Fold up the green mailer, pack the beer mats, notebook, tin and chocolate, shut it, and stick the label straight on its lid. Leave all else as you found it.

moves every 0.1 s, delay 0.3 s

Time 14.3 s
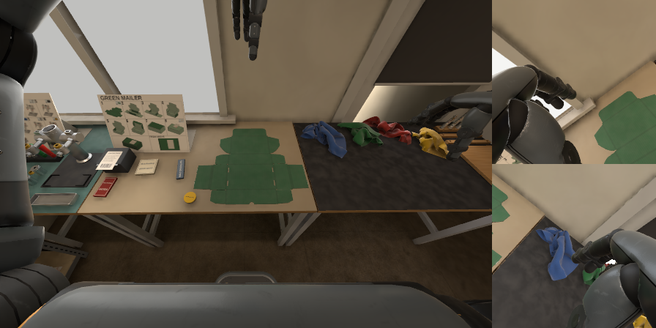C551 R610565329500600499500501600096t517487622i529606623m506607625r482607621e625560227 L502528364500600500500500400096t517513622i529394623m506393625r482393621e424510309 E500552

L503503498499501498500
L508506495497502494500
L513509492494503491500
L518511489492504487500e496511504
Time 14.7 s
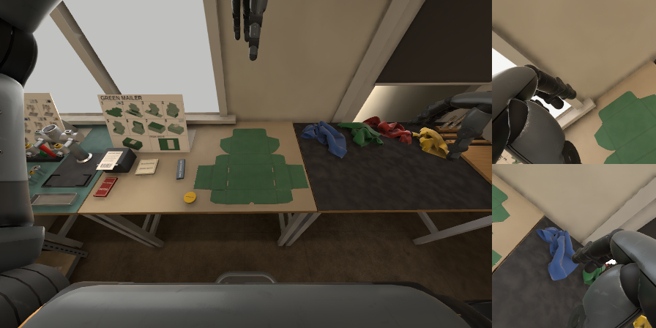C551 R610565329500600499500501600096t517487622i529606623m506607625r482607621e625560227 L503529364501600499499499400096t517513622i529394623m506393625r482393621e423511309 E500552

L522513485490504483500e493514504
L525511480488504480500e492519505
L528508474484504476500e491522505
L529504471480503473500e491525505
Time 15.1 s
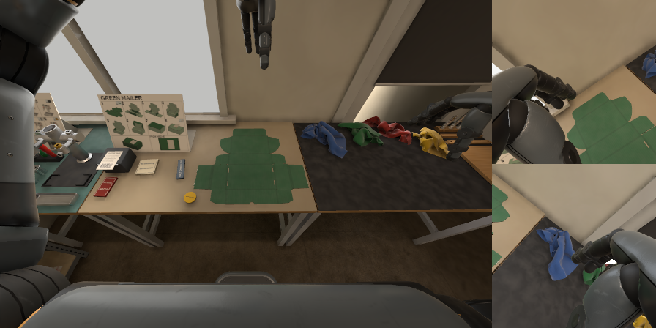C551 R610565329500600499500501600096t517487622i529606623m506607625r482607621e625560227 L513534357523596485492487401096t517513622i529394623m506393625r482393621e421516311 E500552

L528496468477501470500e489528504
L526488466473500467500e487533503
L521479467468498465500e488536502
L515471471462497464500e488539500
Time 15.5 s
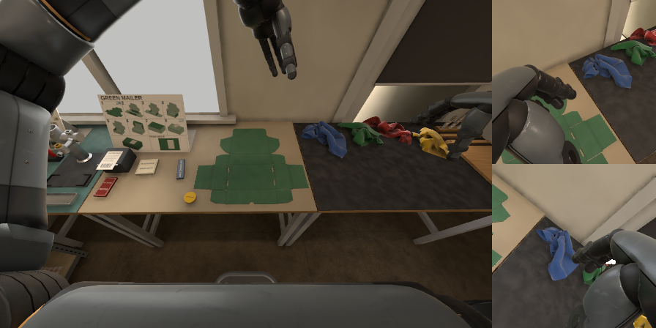C551 R610565329500600499500501600096t517487622i529606623m506607625r482607621e625560227 L525534345553575461480467408096t517513622i529394623m506393625r482393621e417526313 E500552

L507463477456496463500e487544498
L498458487450495464500e490546496
L489457499443496465500e492551493
L479461513438497466500e495554490
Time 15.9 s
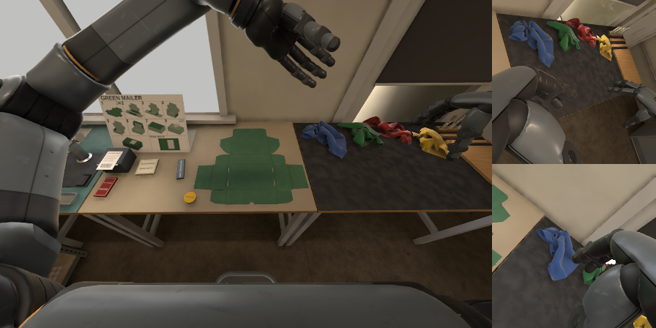C551 R610565329500600499500501600096t517487622i529606623m506607625r482607621e625560227 L533517331580499441454435439096t517513622i529394623m506393625r482393621e412543313 E500552

L470471528433498467500e496557485
L463486541430501469500e499557481
L458505551427504470500e501559475
L457525555425506471500e502558470
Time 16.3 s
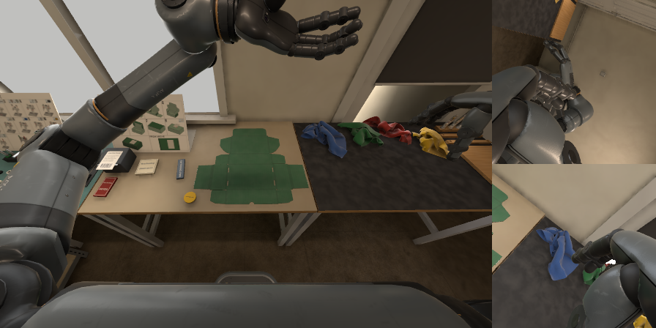C551 R610565329500600499500501600096t517487622i529606623m506607625r482607621e625559227 L525500337566428477425434495096t517513622i529394623m506393625r482393621e409564308 E500552

L458546554425508472500e503555465
L461566548425509473500
L463583540426509474500
L464596530429506477500e501539453
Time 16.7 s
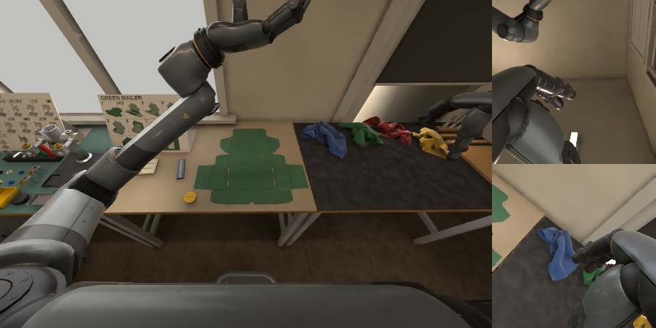C551 R610565329500600499500501600096t517487622i529606623m506607625r482607621e625559227 L505509364534430563411498546096t517513622i529394623m506393625r482393621e409588296 E500552

L464602519434502484500e497529454
L463601507442499492500e493519458
L461595497450496500500e489510465
L458587490456495505500e486504471
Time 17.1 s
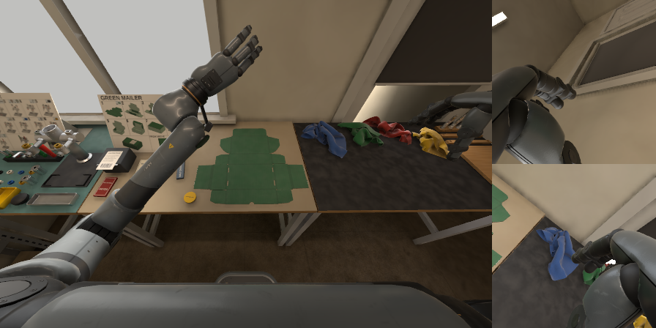C551 R610565329500600499500501600096t517487622i529606623m506607625r482607621e625559227 L489552379531511595426565516096t517513622i529394623m506393625r482393621e408604277 E500552

L456578483461495508500e485499475
L455569477465496510500e484495479
L455559473468496511500e485493482
L457549470471497511500e486492485
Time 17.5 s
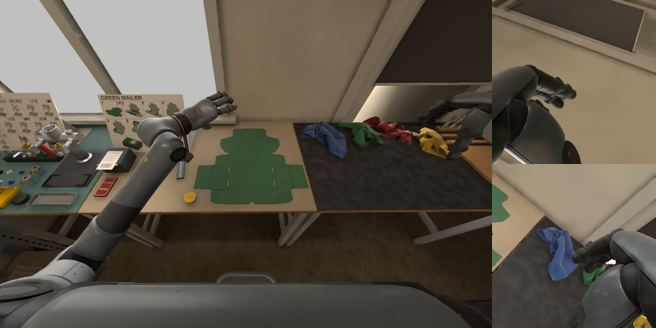C551 R610565329500600499500501600096t517487622i529606623m506607625r482607621e625560227 L469597372521574563423553464096t517513622i529394623m506393625r482393621e402606263 E500552

L459541469474498511500e486492487
L463534469477498510500e487492488
L467526470479498508500e489492490
L472520472482499507500e491492492
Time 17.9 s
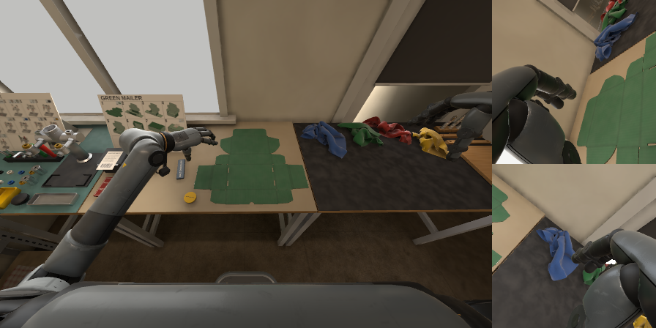C551 R610565329500600499500501600096t517487622i529606623m506607625r482607621e625560227 L452617360508595532419524447096t517513622i529394623m506393625r482393621e396603255 E500552

L476515476485499506500e492494493
L481510480488499505500e494495495
L486507485491500504500e496496497
L491504490494500503500
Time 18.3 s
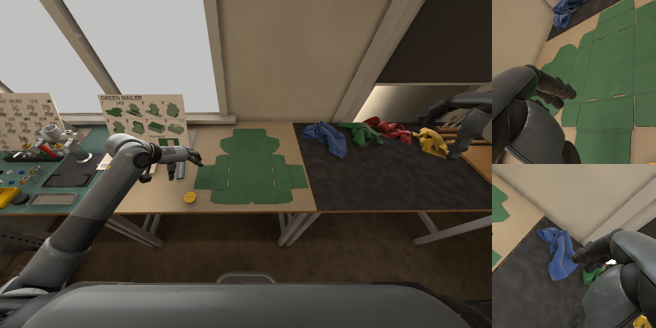C551 R610565329500600499500501600096t517487622i529606623m506607625r482607621e625560227 L439627346497600505419501441096t517513622i529394623m506393625r482393621e392600250 E500552

L495502495
L498501498499500500500
L500500500
hold
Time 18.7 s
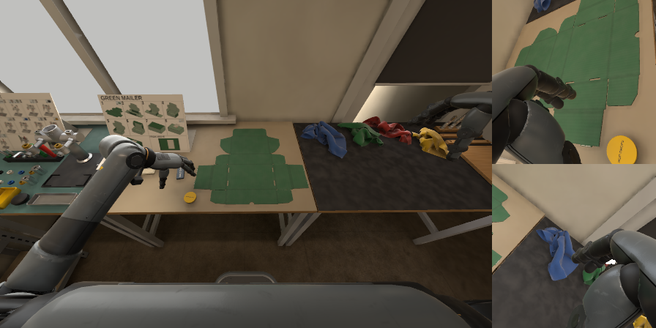C551 R610565329500600499500501600096t517487622i529606623m506607625r482607621e625560227 L434629341493600495419492441096t517513622i529394623m506393625r482393621e390599248 E500552

hold
L500514498499511504500
L499529495497522507500
L499534494497526508500
